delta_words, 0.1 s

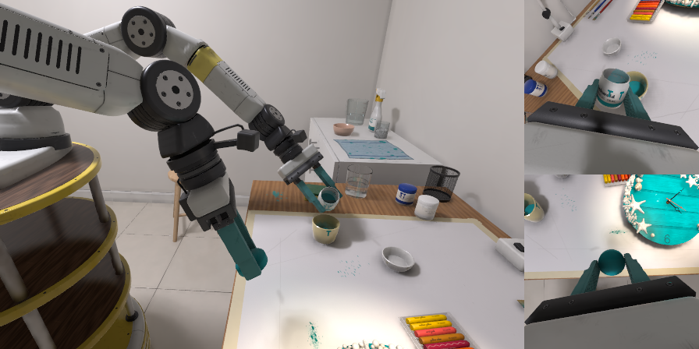R -16 288 314, 41 91 -8, 13 -14 -98, 51. L 177 339 576, 62 67 -40, -78 48 -41, 47. Camera 1178, 1 42 91, 100 -2 0

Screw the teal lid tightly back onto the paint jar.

R right 0 close 10 L left 9 up 3 near 13 tipnear 4 close 9
